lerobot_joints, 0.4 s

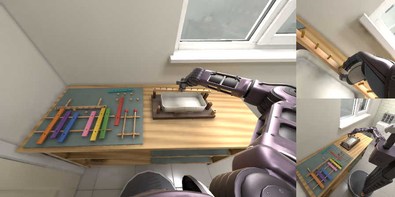R joints 89 68 -99 100 54 -58 61, 548 -342 117, 3 -2 -100, 96 -28 3, 11, tips 12 28 104, 20 52 105, 6 52 106, -9 36 47, -18 35 42. Torso joints 611. Base. Head -13 47. Camera 128 -21 552, 66 -15 -73, -22 -97 0
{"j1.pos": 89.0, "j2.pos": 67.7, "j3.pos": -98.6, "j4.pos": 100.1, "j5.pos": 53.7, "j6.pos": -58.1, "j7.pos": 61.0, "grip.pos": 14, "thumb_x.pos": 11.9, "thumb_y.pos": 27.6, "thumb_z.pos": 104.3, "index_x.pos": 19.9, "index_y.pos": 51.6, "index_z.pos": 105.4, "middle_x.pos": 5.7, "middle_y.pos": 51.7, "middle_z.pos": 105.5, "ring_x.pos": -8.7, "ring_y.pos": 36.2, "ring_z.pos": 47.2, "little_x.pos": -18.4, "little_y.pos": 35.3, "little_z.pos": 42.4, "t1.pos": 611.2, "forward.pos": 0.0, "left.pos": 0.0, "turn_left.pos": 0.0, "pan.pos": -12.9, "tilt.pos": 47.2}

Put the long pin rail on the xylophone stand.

{"j1.pos": 88.2, "j2.pos": 67.5, "j3.pos": -98.7, "j4.pos": 100.1, "j5.pos": 52.6, "j6.pos": -57.5, "j7.pos": 61.8, "grip.pos": 0, "thumb_x.pos": 12.5, "thumb_y.pos": 39.9, "thumb_z.pos": 100.3, "index_x.pos": 18.9, "index_y.pos": 45.2, "index_z.pos": 103.5, "middle_x.pos": 4.7, "middle_y.pos": 45.0, "middle_z.pos": 103.1, "ring_x.pos": -9.0, "ring_y.pos": 35.5, "ring_z.pos": 47.1, "little_x.pos": -18.0, "little_y.pos": 35.4, "little_z.pos": 42.2, "t1.pos": 611.3, "forward.pos": 0.0, "left.pos": 0.0, "turn_left.pos": 0.0, "pan.pos": -12.9, "tilt.pos": 47.2}
